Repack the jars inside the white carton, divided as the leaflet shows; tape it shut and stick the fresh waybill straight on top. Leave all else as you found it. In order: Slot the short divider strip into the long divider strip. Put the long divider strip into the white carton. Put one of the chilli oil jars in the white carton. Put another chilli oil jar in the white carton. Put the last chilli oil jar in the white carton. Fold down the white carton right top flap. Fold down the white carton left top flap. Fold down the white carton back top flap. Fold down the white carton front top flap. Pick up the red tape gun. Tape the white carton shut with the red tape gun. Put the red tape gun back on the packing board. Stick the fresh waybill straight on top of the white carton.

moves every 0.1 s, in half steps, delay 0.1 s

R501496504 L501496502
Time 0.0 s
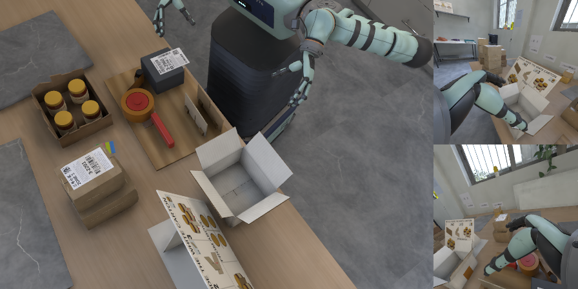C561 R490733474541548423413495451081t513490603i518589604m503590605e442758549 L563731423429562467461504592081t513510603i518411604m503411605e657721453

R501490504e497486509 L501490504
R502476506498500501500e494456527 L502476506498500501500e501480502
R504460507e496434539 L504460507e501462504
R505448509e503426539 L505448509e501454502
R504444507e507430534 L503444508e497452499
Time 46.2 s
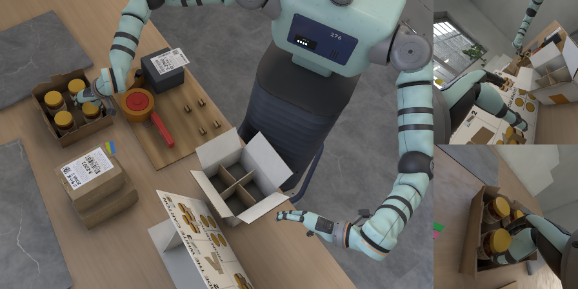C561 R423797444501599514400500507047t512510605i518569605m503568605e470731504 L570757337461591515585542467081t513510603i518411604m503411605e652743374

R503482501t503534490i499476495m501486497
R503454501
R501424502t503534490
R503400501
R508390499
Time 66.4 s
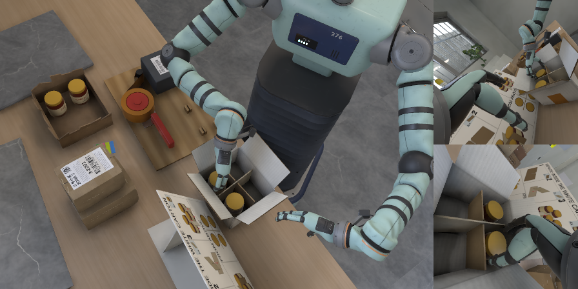C561 R525790385486599501493500400060t513504605i518574605m504578605e489756468 L570757337461591515585542467081t513510603i518411604m503411605e652743375

R494396508500504500500m500496501
R481410519500510500500
R463436535502518499500
R445460550502528499500
R429480564500536500500
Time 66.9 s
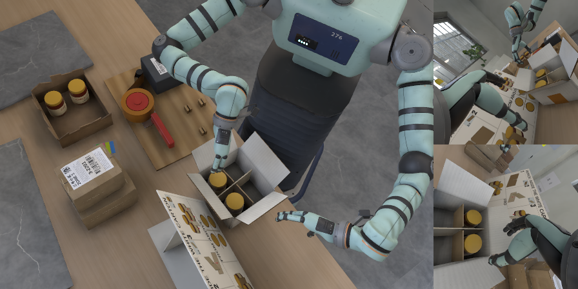C561 R520766389486599502486500401058t513504605i518574605m504575606e483744465 L570757337461591515585542467081t513510603i518411604m503411605e652743375

R419492573501540502500
R418496576503542501500
R417498574502542499500
R417498572502542499500
R417500572503542501500e481472576
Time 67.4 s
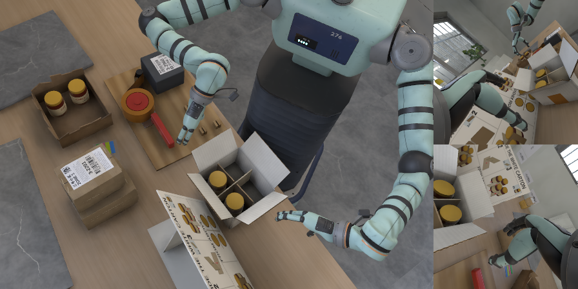C561 R499764407488599506451499413058t513504605i518574605m504574606e473736485 L570757337461591515585542467081t513510603i518411604m503411605e652743375

R414502571503540501500
R413502567501538502500
R412504565501538502500
R410506564503536501500
R409506562500536500500
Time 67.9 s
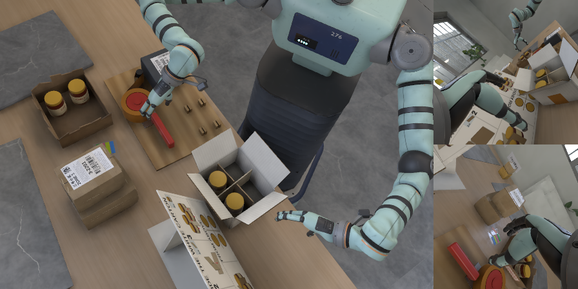C561 R476765426491599510423500436058t513504605i518574605m504574606e469726506 L570757337461591515585542467081t513510603i518411604m503411605e651743375

R410506560500534500500
R409508556501532502500
R406512554501532502500e506482532
R406512553501530502500e506492523
R406512553501530502500
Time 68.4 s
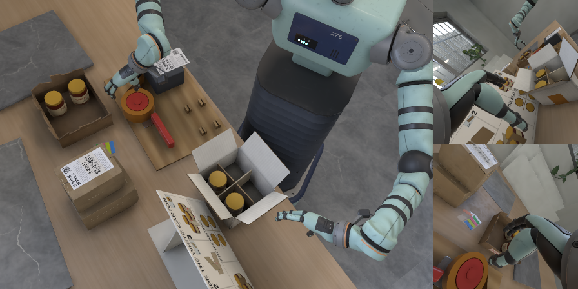C561 R450768442496599513407500464058t513504605i518574605m504574606e471716520 L570757337461591515585542467081t513510603i518411604m503411605e651743375

R406510553501530502500
R408512554501530502500
R408514554501530502500
R410516551501530502500
R418524546501528502500
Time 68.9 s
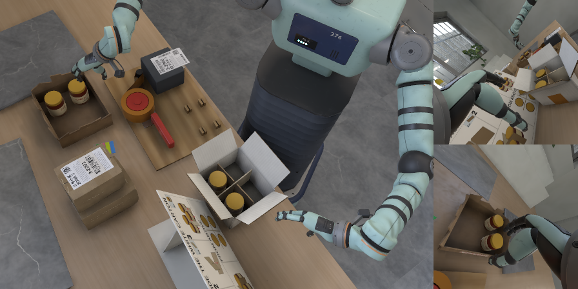C561 R424772456500599514400501492058t513504605i518574605m504574606e472716523 L570757337461591515585542467081t513510603i518411604m503411605e652743374

R436536536501522502500
R463556521501512502500
R488558508
R501532502
R506506500501500502500
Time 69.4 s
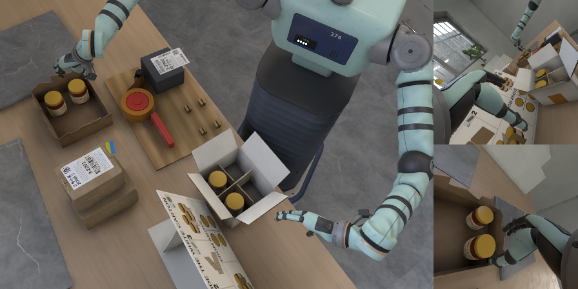C561 R409785464502599514400501509058t513504605i518574605m504574606e471726519 L570757337461591515585542467081t513510603i518411604m503411605e652743374

hold
hold
hold
hold
R504496499
R506496498
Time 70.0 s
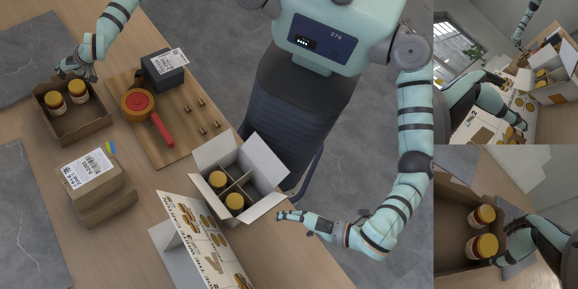C561 R409786464501599514400500509058t513504605i518574605m504574606e472726519 L570757337461591515585542467081t513510603i518411604m503411605e652743374

hold
hold
R501510502t500499500i500502500m500502500
R501526504500498500500t500494500i500507500m500506500
R501530504
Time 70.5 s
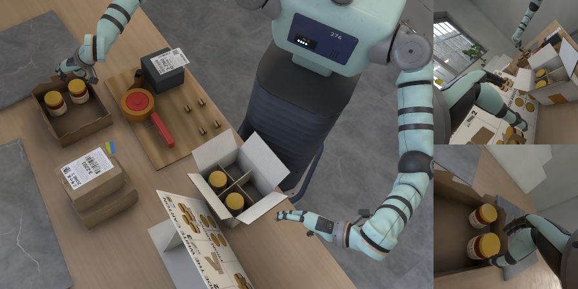C561 R409789464501599514400500508061t513503605i518576606m504576606e472728518 L570757337461591515585542467081t513510603i518411604m503411605e652743374

R501530502
R503532501i500501500
R503530501
R503516501
hold
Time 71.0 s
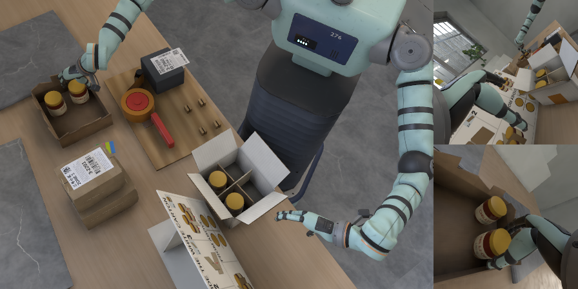C561 R409797464501599514400500508070t513498605i518581606m504580606e472733517 L570757337461591515585542467081t513510603i518411604m503411605e652743374

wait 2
R503496501
Rt500503500i500498500m500498500
Rt500505500i500496500m500495500
Ri500496500
Rt500504500i500496500m500495500
Rt500504500i500496500m500495500
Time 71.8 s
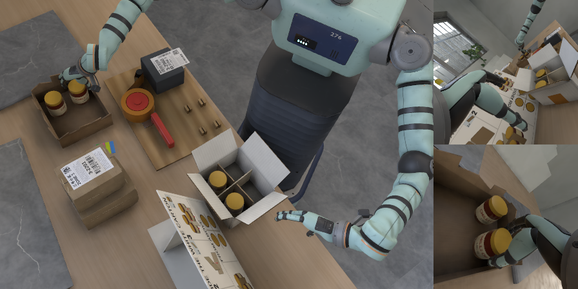C561 R409798464501599514400500508061t513502605i518577606m504576606e472733517 L570757337461591515585542467081t513510603i518411604m503411605e652743374

Rt500504500i500496500m500495500
Rt500504500i500496500m500495500
Rt500504500i500496500m500495500
Rt500504500i500496500m500499500
Rt500504500i500496500
Rt500505500m500497499
Rt501518498i499489499m500492498
Rt502530493i499480497m500488497
Rt503533491i499478496m500487497
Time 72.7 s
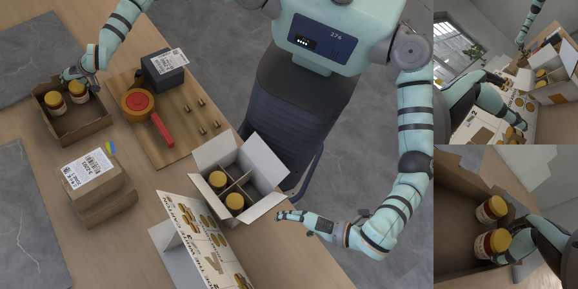C561 R409798464501599514400500508047t513510605i518570605m503569605e472733517 L570757337461591515585542467081t513510603i518411604m503411605e652743374

R503490501t503534490i499477495m500486497
R503466501i499476495
R503438501m501486497
R503410501
R504392501
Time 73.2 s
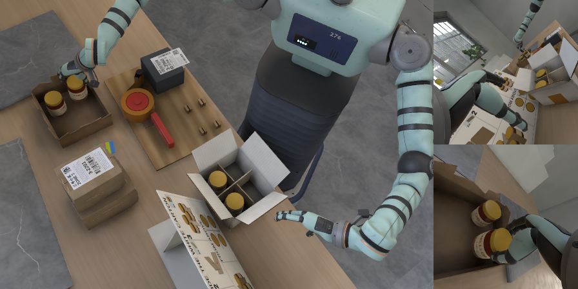C561 R409789464501599514400500508045t513511604i517569605m503568605e472730518 L570757337461591515585542467081t513510603i518411604m503411605e652743374

R509392497500498500500
R520402491500494500500
R540422480500488500500
R559442470500480500500
R577458459500474500500
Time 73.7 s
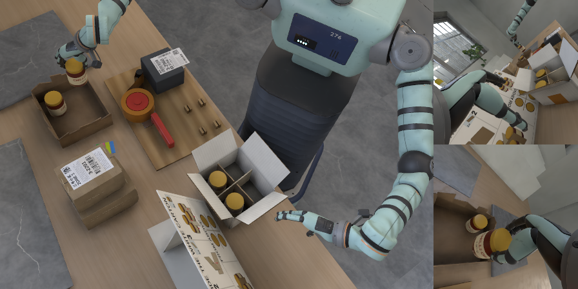C561 R417765460499599514400499498045t514511604i517569605m503568605e472712523 L570757337461591515585542467081t513510603i518411604m503411605e652743374

R590470453499470498500t501534490i500477495
R595476449499468498500
R595478449499470498500
R595476449499470498500
R597476449499468498500
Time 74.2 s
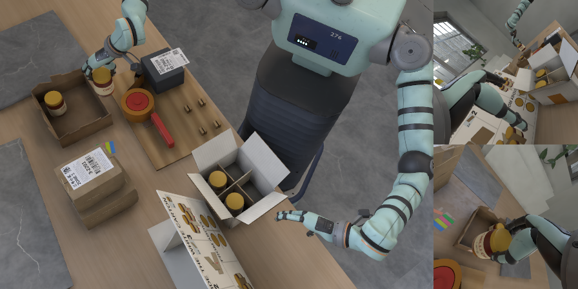C561 R439760447496599514404500473045t512510604i518569605m503568605e472708523 L570757337461591515585542467081t513510603i518411604m503411605e652743374

R597478449499468498500
R596478447500468500500
R596480447500468500500
R596482447499468498500
R596484447499468498500
